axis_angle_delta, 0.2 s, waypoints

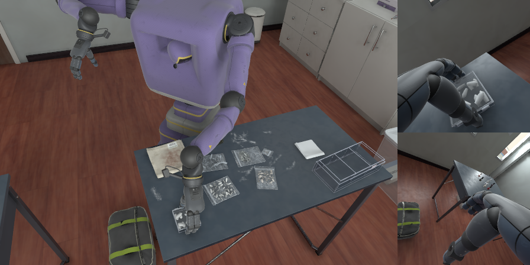R 450 -258 996, 0 0 -100, 100 0 0, 83, tips 17 -11 104, 26 92 107, 7 92 107. L 736 356 784, 16 -13 -98, -68 -73 -1, 75, tips 16 6 106, 26 -85 107, 7 -85 107. Camera 1108 574 1585, -64 -31 -70, -45 89 2

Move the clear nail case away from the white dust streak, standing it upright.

right position: 0.0 0.1 -0.1; rotation: 0.12 -0.91 -0.39 0.1
left position: 0.0 0.0 -0.6; gripper: 6.1; thumb: 0.0 -1.2 0.2; index: 0.0 0.9 0.0; middle: 0.0 0.4 0.0
